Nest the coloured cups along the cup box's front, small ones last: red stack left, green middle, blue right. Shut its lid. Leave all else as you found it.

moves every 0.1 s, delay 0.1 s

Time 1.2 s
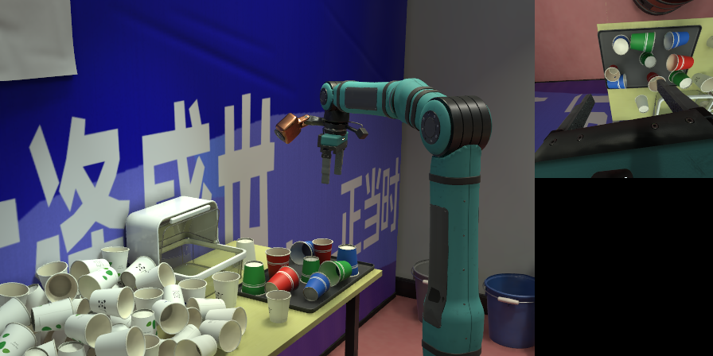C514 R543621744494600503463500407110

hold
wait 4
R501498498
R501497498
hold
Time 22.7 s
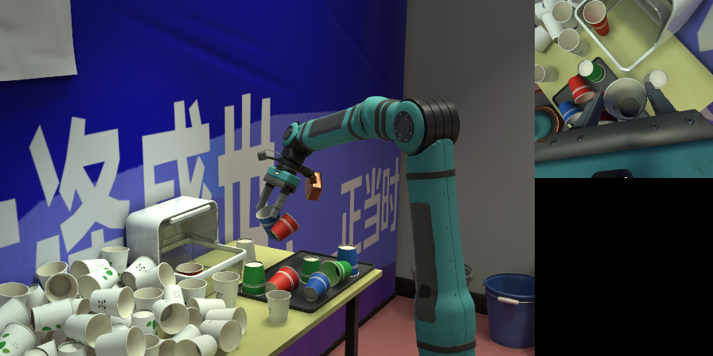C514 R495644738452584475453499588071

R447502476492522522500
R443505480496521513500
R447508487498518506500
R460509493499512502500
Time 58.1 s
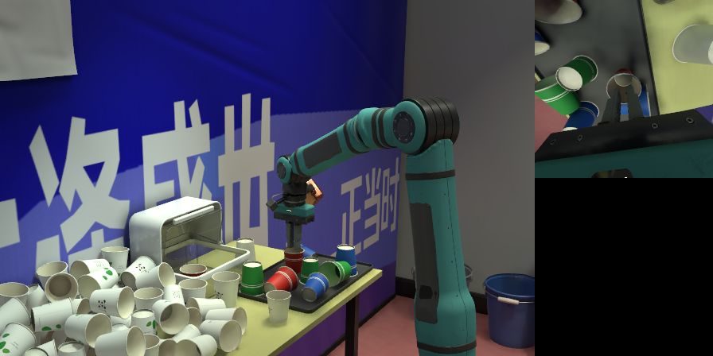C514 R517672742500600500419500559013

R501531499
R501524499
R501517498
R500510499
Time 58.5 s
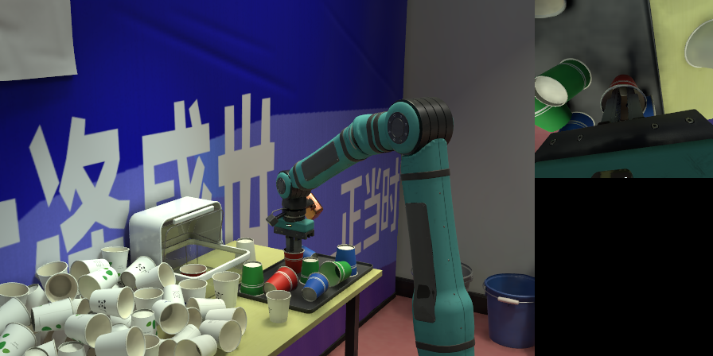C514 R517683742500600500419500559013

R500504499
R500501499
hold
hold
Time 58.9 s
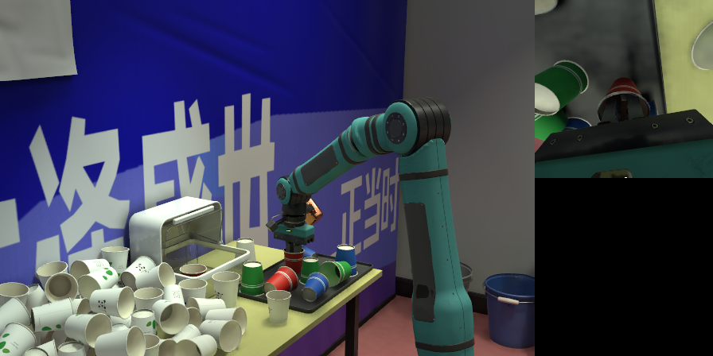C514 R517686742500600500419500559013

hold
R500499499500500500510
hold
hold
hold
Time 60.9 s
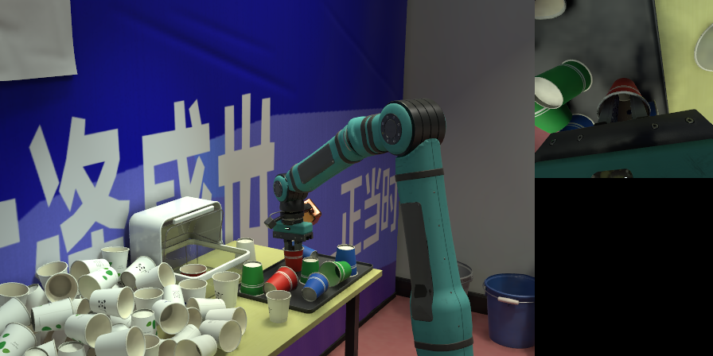C514 R517685741505599491419509558020

R502500497488499495500
R502499497488499495500
R502497497489499495500
R502495497491499495500
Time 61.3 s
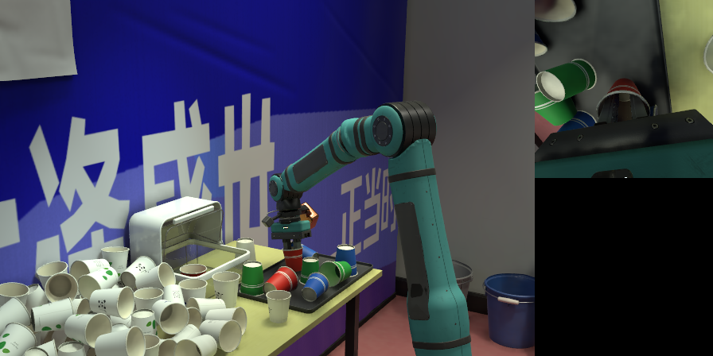C514 R517685741511597478420522555020

R502497498492499494500
R502498498494499495500
R501498499496499496500
R501498498
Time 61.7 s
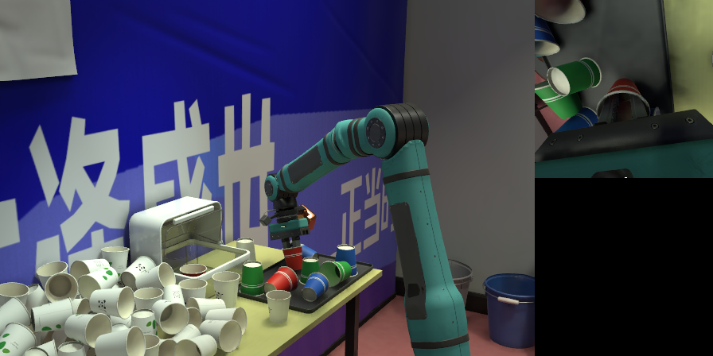C514 R518684740517594469421532552020

hold
hold
hold
R499497497500500500503
R496495494501500500500
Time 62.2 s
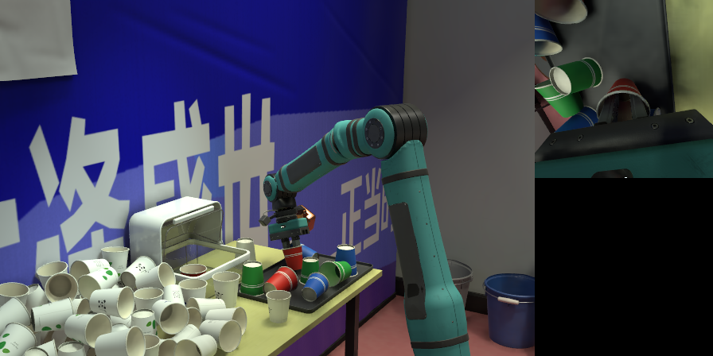C514 R518684740519593468421533551020

R491494488505501503500
R486494483510501506500
R482496478516501509500
R479499476520501511500
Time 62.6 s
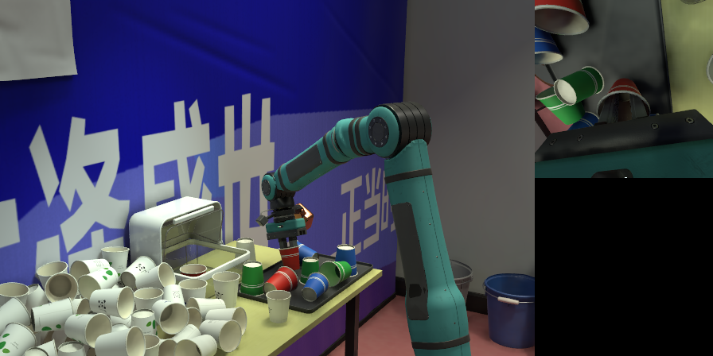C514 R514683736515596475420527554019

R479503478520502511500
R483505481517502510500
R489506488512501507500
R494505494
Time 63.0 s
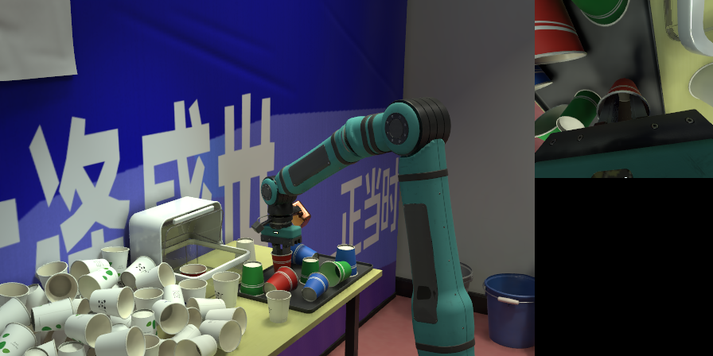C514 R508684729503600496419504559019

R498503498
R500502499
hold
hold
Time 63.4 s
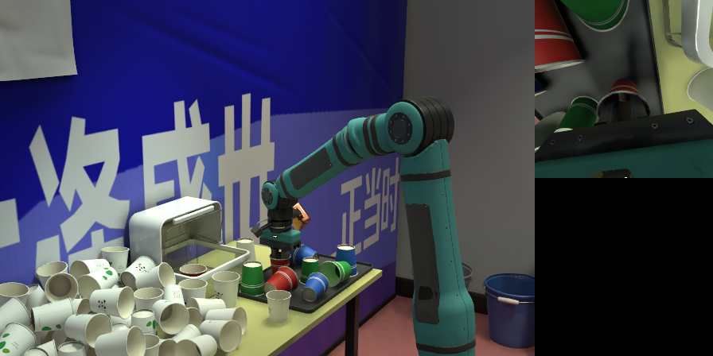C514 R507686728500600500419501559019

R500499499
hold
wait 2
R500498499500500501490
R500498499500500501490
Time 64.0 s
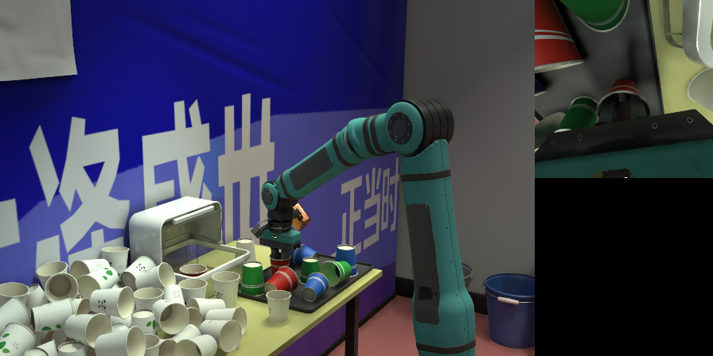C514 R507686728500600500419500559019

R501498499500500500503
R501499499
hold
hold
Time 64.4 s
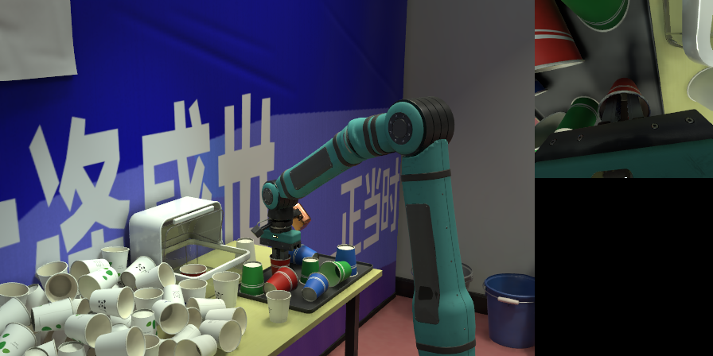C514 R507686728500600500419500559012

hold
R500498499
R500496499
R500491499
R501485499
R501475499
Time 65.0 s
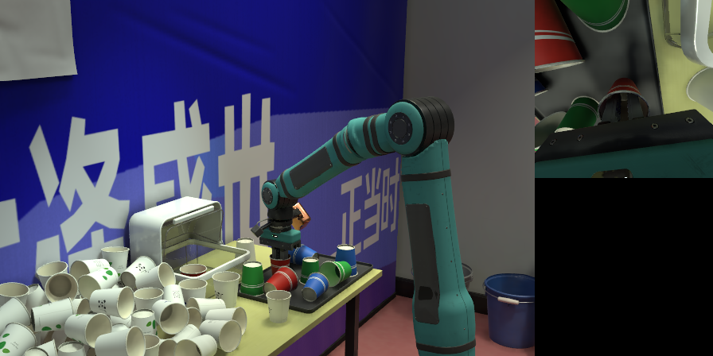C514 R507685728500600500419501559012

R501466499
R500462499
R500463499
R500471499
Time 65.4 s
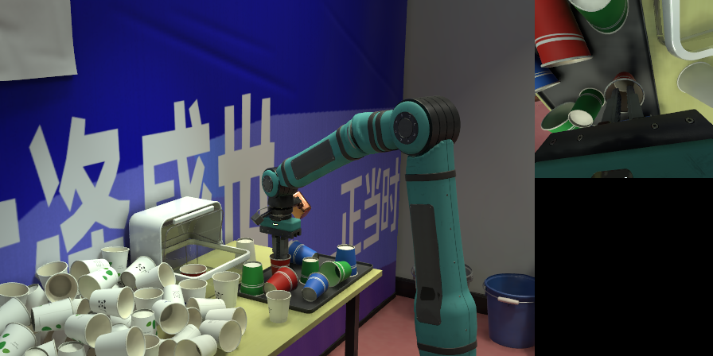C514 R507675728500600500419500559012

R500479499
R500488499
hold
hold
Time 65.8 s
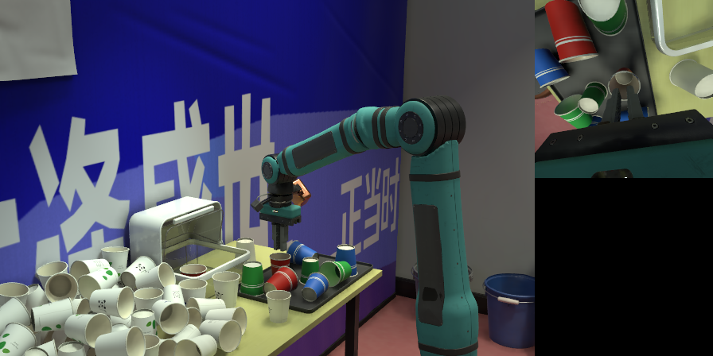C514 R507667728500600500419500559012

hold
R501490499501501500540
R502482501502504500540
R504472509504513497540
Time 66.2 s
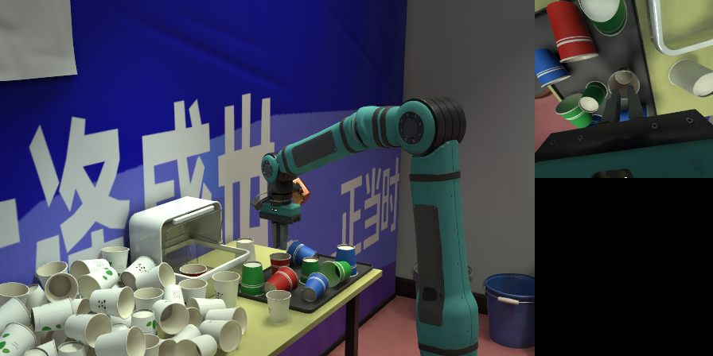C514 R507666728500600500420500560025

R507469517506524494540
R509471525508533491533
R511477527509537489500
R511483527508538488500
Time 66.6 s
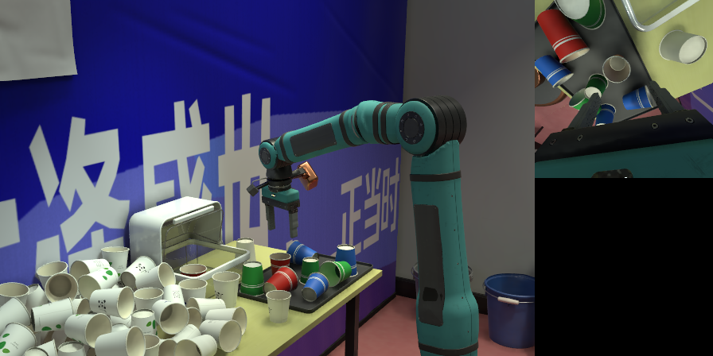C514 R509656735508599506440500580085

R511487527506539487500
R510491527504539486500
R511495526502539485500
R510499525500539485500
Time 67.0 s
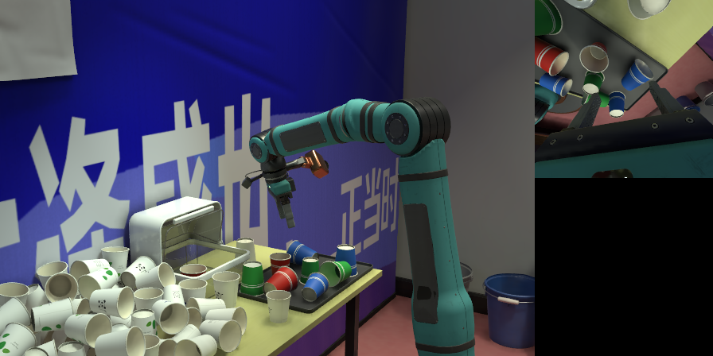C514 R512652745527596505484500599085

R509502524499540485500
R508506524497540485500
R508511523495539486500
R507518520494535488500
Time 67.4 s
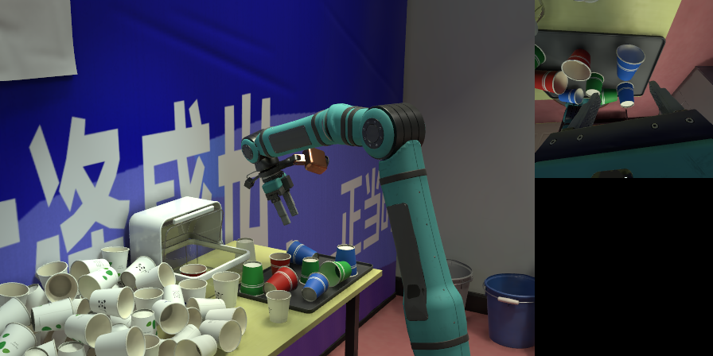C514 R515653753541590486532500595085

R506522516494530490500
R503522510496519493500
R502519505498510497500
R501511500499503499500
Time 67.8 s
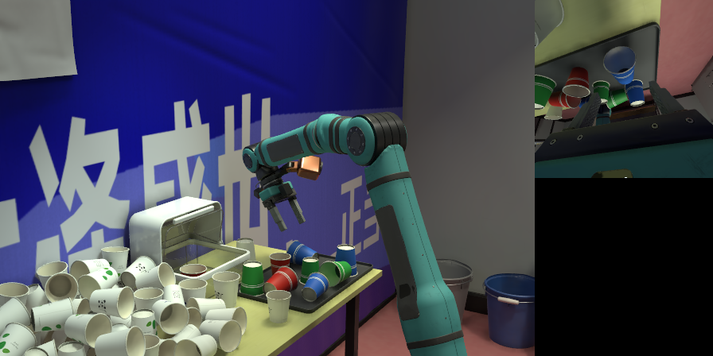C514 R517661759544584467561500579085

hold
R500500499
hold
hold
hold
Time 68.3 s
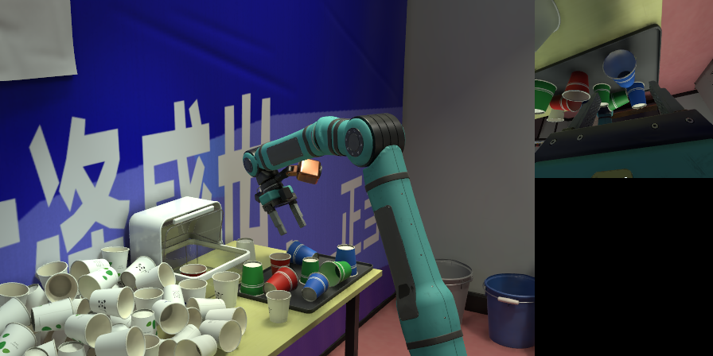C514 R517663759543583466562500578085

R500506499
R500515499500499500500
R499528499500498500500
R499534499
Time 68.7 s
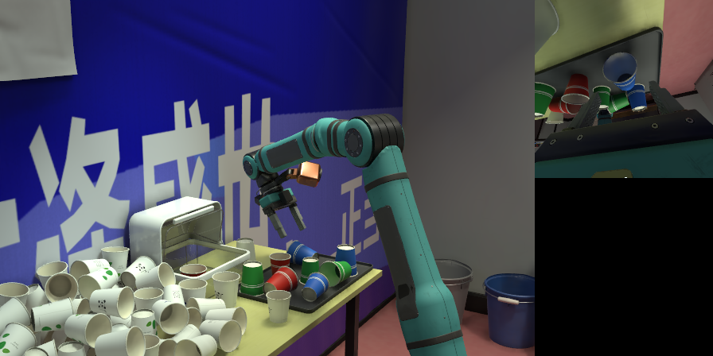C514 R517666759544583466562500579085

R500535499
R500530499
R500521499
R500513499
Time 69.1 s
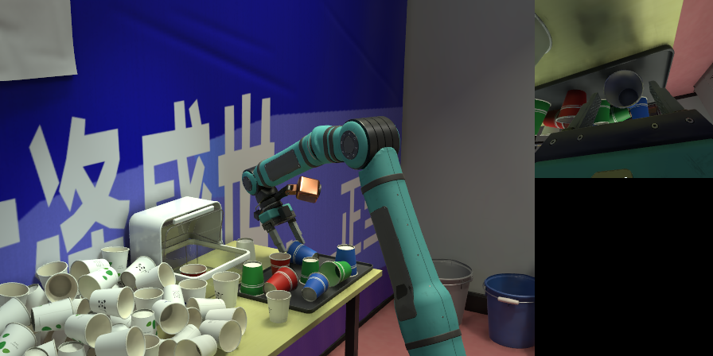C514 R517678760544583466561500579085

hold
R501501499
hold
hold
hold
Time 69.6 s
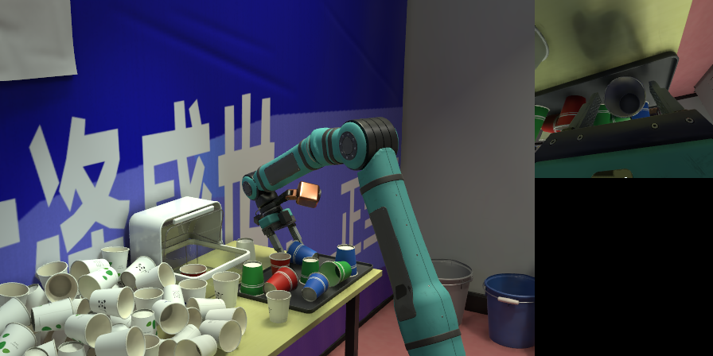C514 R517681759544583466561500579085

R500498499500500500478
hold
hold
hold
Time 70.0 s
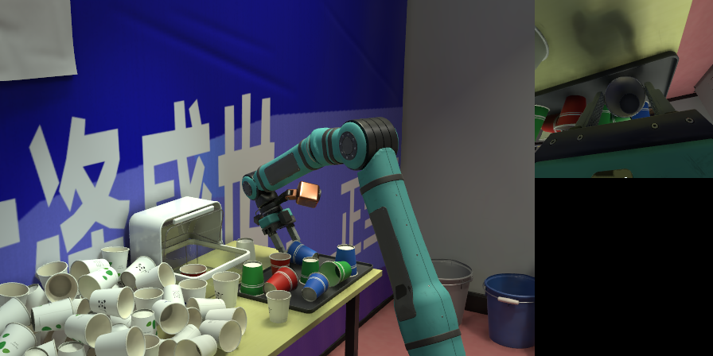C514 R517681759544583466561500579068

hold
hold
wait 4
R501490499
R501480498501499501500
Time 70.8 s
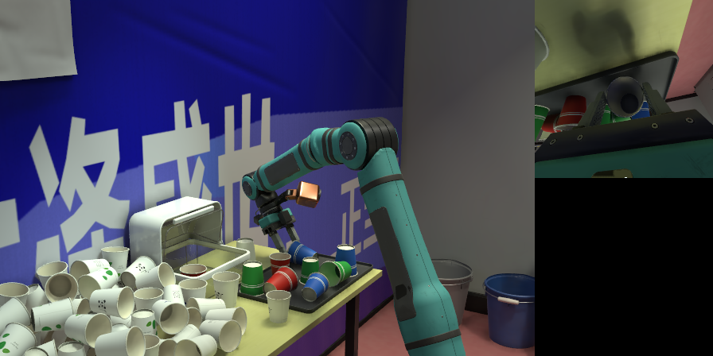C514 R517681759544583466561500579064

R500464493506498507500
R498453486511496514500
R496448477515491523500
R494451471518486528500
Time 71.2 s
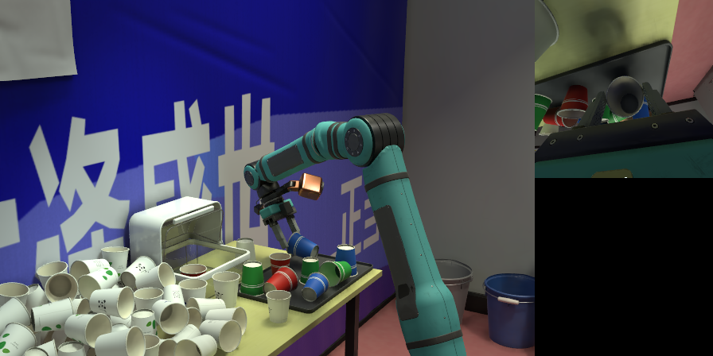C514 R516672758539588472559500581064

R490458467518481531500
R485462466517478532500
R479466467514477533500
R475470468512476534500
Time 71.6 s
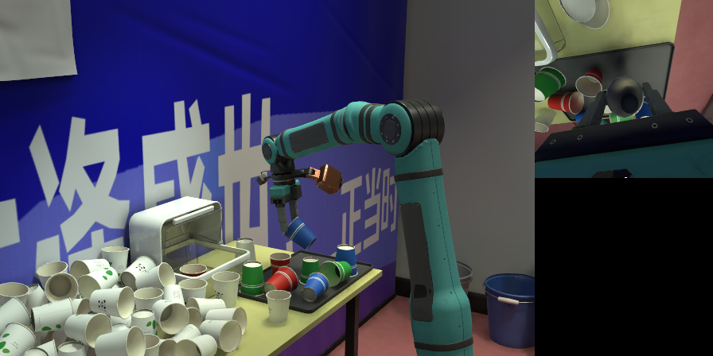C514 R513656747508600496541500591064

R470476470509476535500
R466481471507476536500
R461486473504476536500
R456489475501476535500
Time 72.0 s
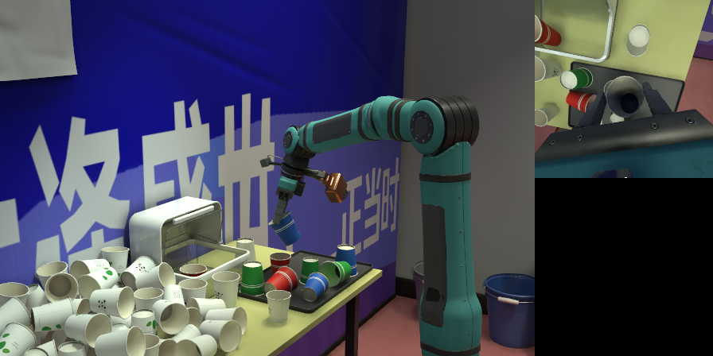C514 R503647737467594504513500599064

R448492477498475533500
R441494479496475529500
R440499483496478520500
R444502488497483512500
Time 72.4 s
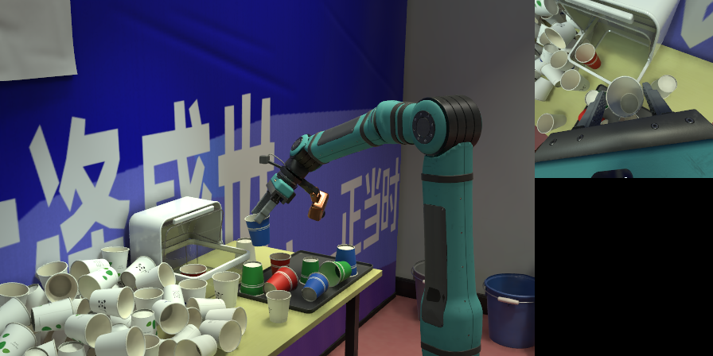C514 R486644729434575489483500599064

R457504493499489505500
R471505496
R486504498
hold
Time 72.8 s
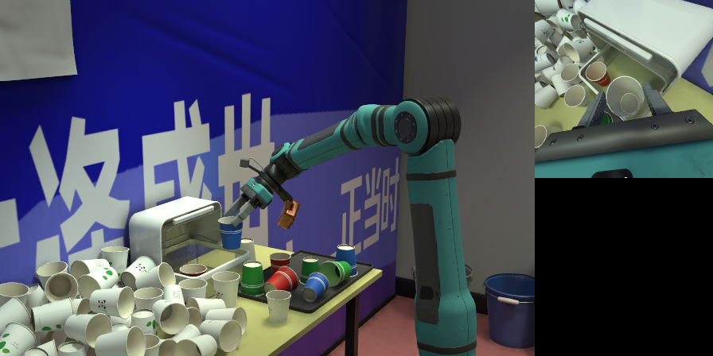C514 R470646726430567477468499595064

hold
hold
hold
hold
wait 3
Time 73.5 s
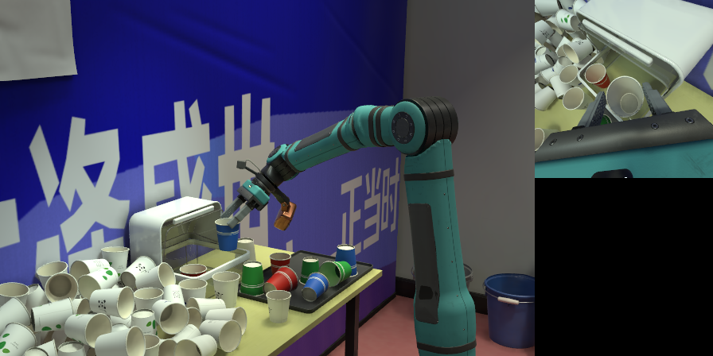C514 R469646726430567476467499595064

R500505501
R500513502499500500500
R500525503
R500532502
R500536501
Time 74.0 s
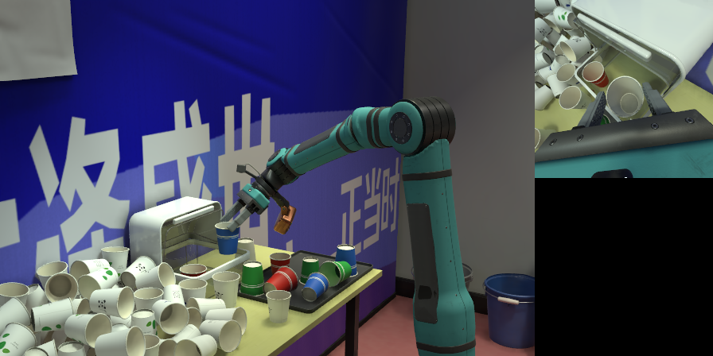C514 R469651727430567476467500595064

R501535499
R501532499
R501526499
R500518499
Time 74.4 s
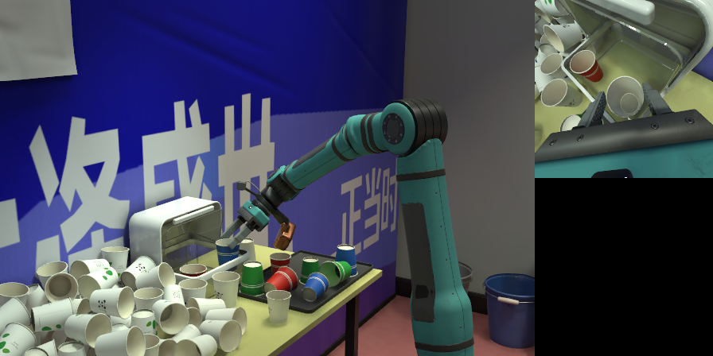C514 R469663727430567475467500595064

R500511499
hold
R501501499
hold
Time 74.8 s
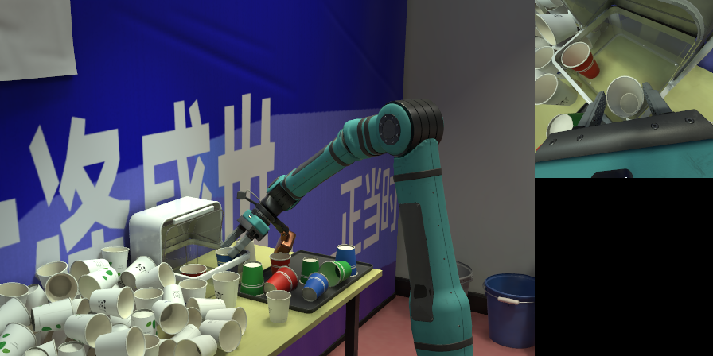C514 R468669727430567476467500595064

hold
R500499499500500500511
hold
hold
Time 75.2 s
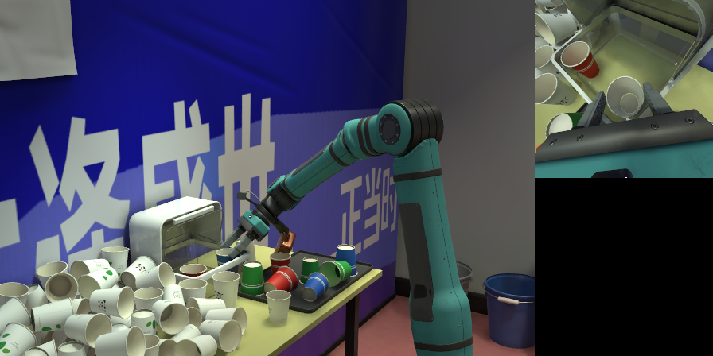C514 R469669727430567476468500595074

hold
R501494498
R501485498501500500500
R510473499501499500500
R525463500501496500500
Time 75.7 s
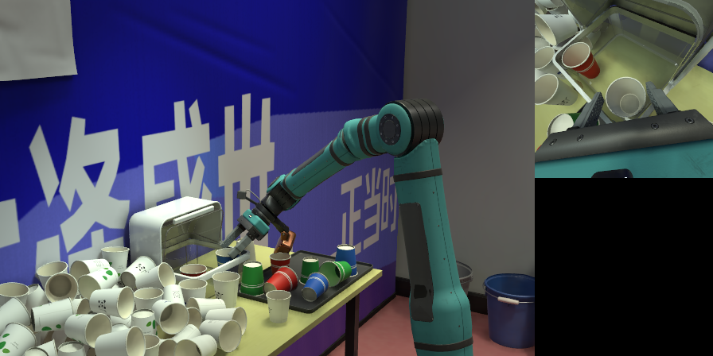C514 R469668727430567476467500595075

R544460502500492500500
R559463502500487500500
R569472503500483500500
R574479502500480500500
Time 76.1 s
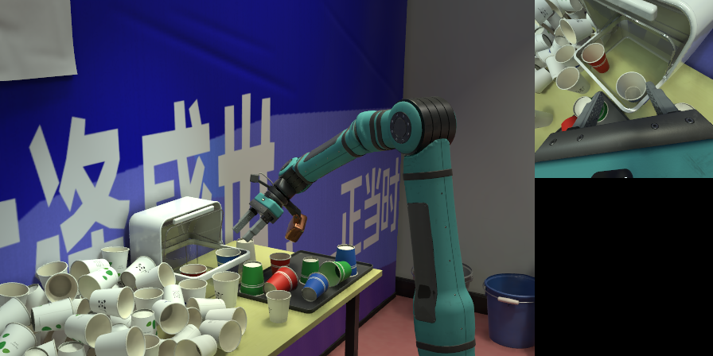C514 R481655728432567471460500592075

R576483503500479500500
R576486504500479500500
R577489506500478500500
R578493507499478500500
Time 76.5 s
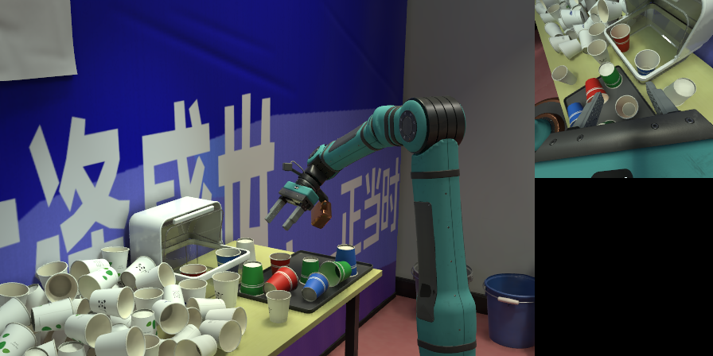C514 R507649729440567456440499580075

R578497509499478499500
R578500510499479499500
R573505511500483499500
R565511511500488500500
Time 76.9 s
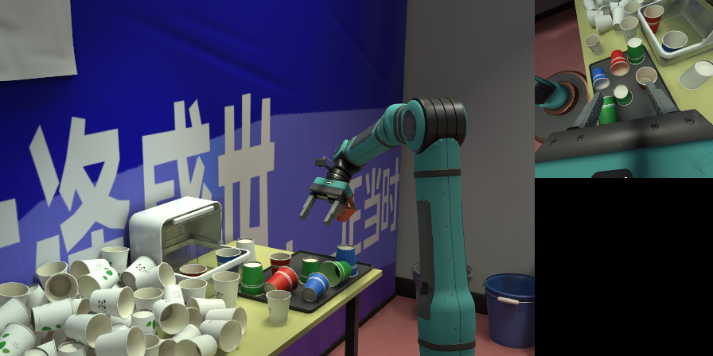C514 R533647732454567442422500562075

R549517509500493500500
R529518505
R513515502
hold
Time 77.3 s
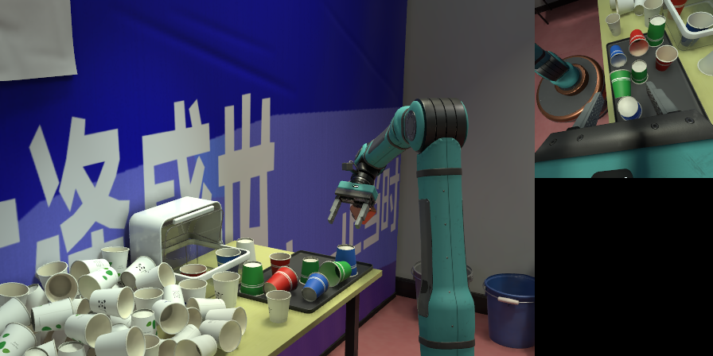C514 R552652736460567437416499554075

hold
hold
hold
hold
R500507499500500500497
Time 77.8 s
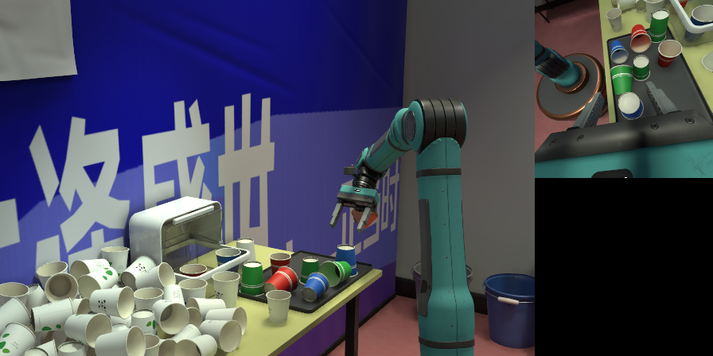C514 R553654736460567437415500553075

R500516499
R500528499
R501534499
R501535499
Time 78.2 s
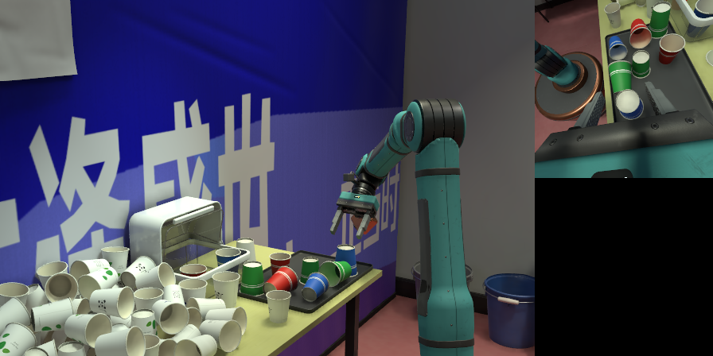C514 R553661737460567437415500553072

R501531499
R500522499
R500513499
R500505499
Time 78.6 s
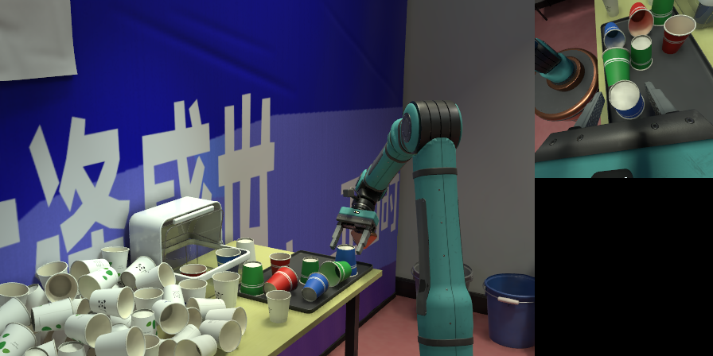C514 R553671736460567437415500553072

R501501499
hold
hold
hold
R500499499500500500477
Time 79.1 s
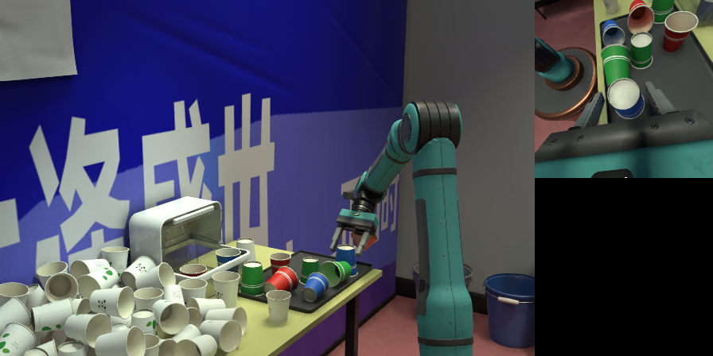C514 R553673737460567437415500553072

hold
hold
hold
hold
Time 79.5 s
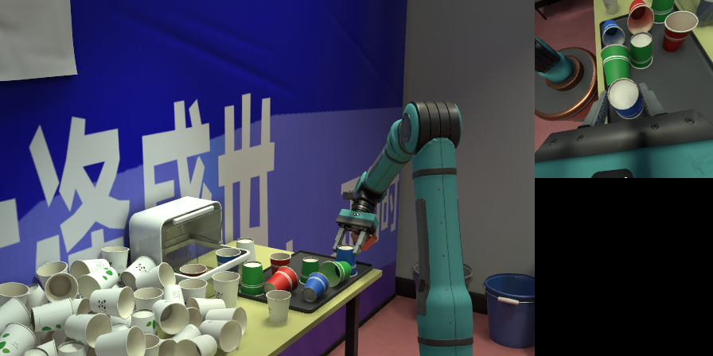C514 R553673737461567437415500553052

hold
hold
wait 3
R501490499
R501479499501499500500
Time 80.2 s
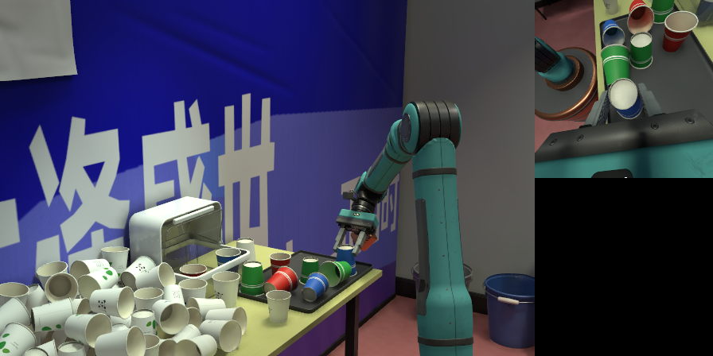C514 R553673737461567437415500553049

R501460499503496498500
R502450499506491497500
R503458500513482494500
R503479503521473492500
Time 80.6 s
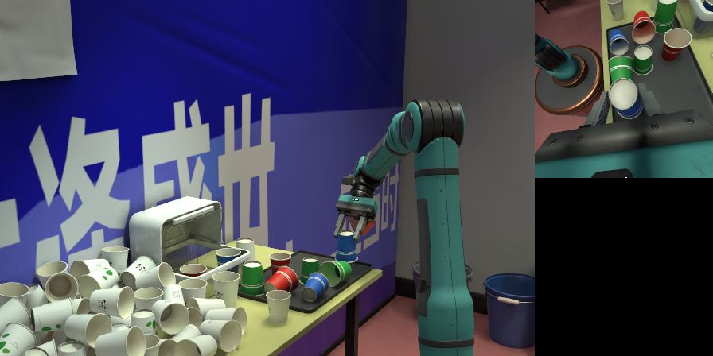C514 R553660737466570438412500548049

R501498506527467491500
R499509508529465493500
R497513509529465496500
R496516510528464500500
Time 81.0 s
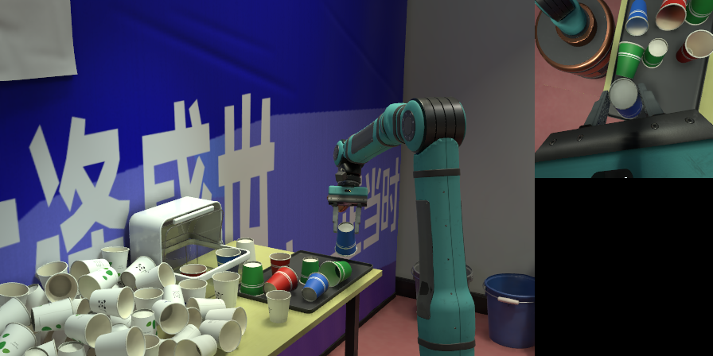C514 R553659739495589456401499510049

R493517511529464503500
R491517512529465506500
R489516512531467510500
R488516512531470513500
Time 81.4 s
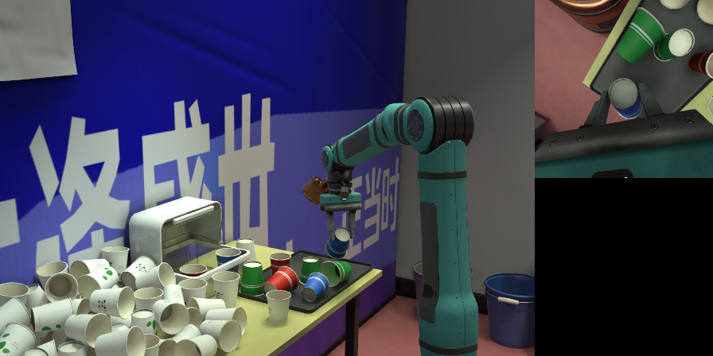C514 R551665743504599488406500467049

R486515512532473518500
R485513511531475521500
R484511510528479522500
R485510509525483522500
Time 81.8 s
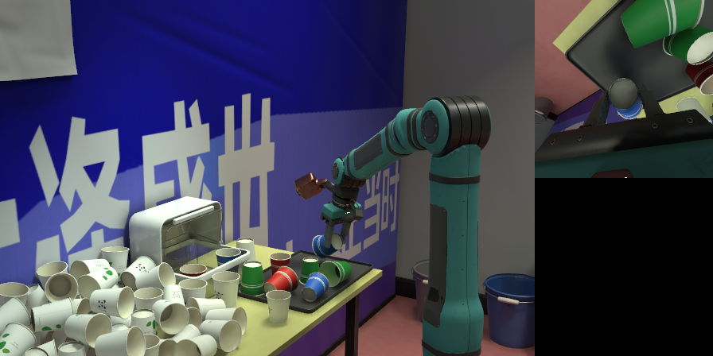C514 R545670748481595523422500437049

R486509509521487520500
R488509508519490519500
R489510507516493517500
R489511507514495516500
